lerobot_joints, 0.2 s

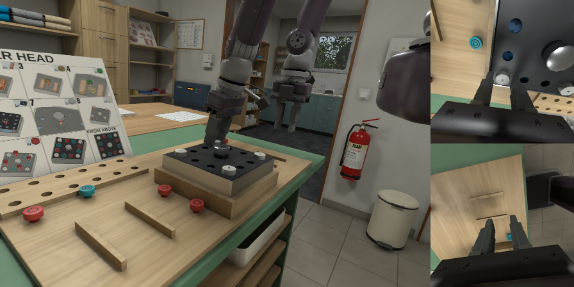R joints -10 18 45 103 1 13 -81, 363 -138 128, 1 1 -100, -100 0 -1, 31. L joints -22 33 44 79 -23 12 44, 474 43 95, 23 -1 -97, -1 100 -1, 34. Torso joints 850. Base. Camera 121 534 262, 56 -78 -28, -80 -60 9
{"right_j1.pos": -9.6, "right_j2.pos": 17.7, "right_j3.pos": 44.9, "right_j4.pos": 103.4, "right_j5.pos": 0.8, "right_j6.pos": 13.5, "right_j7.pos": -80.9, "right_grip.pos": 32, "left_j1.pos": -21.8, "left_j2.pos": 33.2, "left_j3.pos": 44.0, "left_j4.pos": 79.4, "left_j5.pos": -22.8, "left_j6.pos": 11.7, "left_j7.pos": 44.0, "left_grip.pos": 36, "t1.pos": 850.1, "forward.pos": 0.0, "left.pos": 0.0, "turn_left.pos": 0.0}

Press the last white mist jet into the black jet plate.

{"right_j1.pos": -9.6, "right_j2.pos": 17.7, "right_j3.pos": 44.9, "right_j4.pos": 103.4, "right_j5.pos": 0.8, "right_j6.pos": 13.5, "right_j7.pos": -80.9, "right_grip.pos": 32, "left_j1.pos": -21.7, "left_j2.pos": 33.4, "left_j3.pos": 43.9, "left_j4.pos": 79.4, "left_j5.pos": -22.7, "left_j6.pos": 11.7, "left_j7.pos": 44.0, "left_grip.pos": 42, "t1.pos": 850.1, "forward.pos": 0.0, "left.pos": 0.0, "turn_left.pos": 0.0}
